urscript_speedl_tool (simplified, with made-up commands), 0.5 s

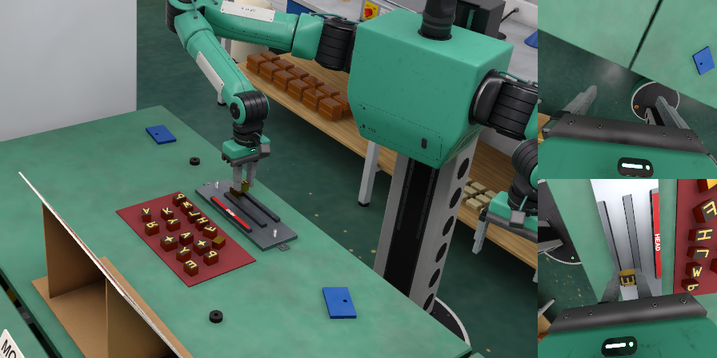R 29 992 1597, 1 100 0, -80 1 -60, 27. L 522 821 1125, 0 100 0, -78 0 62, 110. Base. Camera 1055, 5 52 85, 100 -9 0

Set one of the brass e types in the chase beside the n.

right: speedl(in_tool([-0.010, 0.001, 0.051, 0.00, 0.00, 0.00]), a=5)
right: rq_move(254)
left: speedl(in_tool([0.000, 0.000, 0.000, 0.00, 0.00, 0.00]), a=5)
left: rq_move(0)
set_base([0.000, 0.000, 0.000])
